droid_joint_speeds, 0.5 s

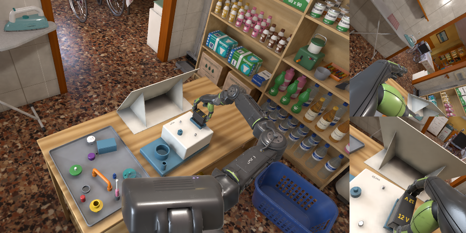R joints 71 103 -78 71 123 -56 -31, 343 -668 195, 3 17 -98, 99 -12 1, 65, tips 15 7 125, 23 87 126, 6 87 125, -11 42 56, -22 42 51. L joints 43 58 -16 117 94 -47 91, 483 161 433, 7 -100 0, -97 -7 25, 96, tips 15 12 123, 21 -106 124, 4 -106 125, -13 -107 122, -28 -104 102. Torso joints 475. Base. Camera -40 173 1060, 37 -60 -71, -75 -65 15

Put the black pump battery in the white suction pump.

[0.00, -0.02, -0.03, -0.04, 0.03, 0.01, -0.05, 0.48, 0.000, 0.000, 0.000, 0.000, 0.000, 0.000, 0.000, 0.000, 0.000, 0.000, 0.000, 0.000, 0.000, 0.000, 0.000, 0.00, 0.00, 0.00, 0.00, 0.00, 0.00, 0.00, 0.00, 0.000, 0.000, 0.000, 0.000, 0.000, 0.000, 0.000, 0.000, 0.000, 0.000, 0.000, 0.000, 0.000, 0.000, 0.000, 0.000, 0.000, 0.000, 0.000]
